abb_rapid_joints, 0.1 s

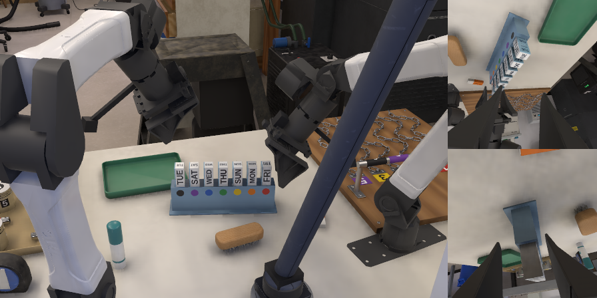R joints 26 -22 136 39 67 -33, 261 -151 76, 21 54 -82, -91 41 4, 59. L joints 38 -8 95 63 74 -56, 313 89 213, 21 -51 -83, 96 -6 28, 52. Camera -449 303 619, 79 -35 -50, -41 -91 0
T_ROB_R: MoveAbsJ [26.3,-22.3,135.9,38.9,66.9,-33.3], vmax, fine, tool0;
T_ROB_R: g_MoveTo 59.0;
T_ROB_L: MoveAbsJ [37.8,-7.7,94.7,62.9,74.1,-56.2], vmax, fine, tool0;
T_ROB_L: g_MoveTo 52.0;

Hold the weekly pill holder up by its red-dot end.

T_ROB_L: MoveAbsJ [40.5,-8.3,95.5,61.2,72.8,-60.8], vmax, fine, tool0;
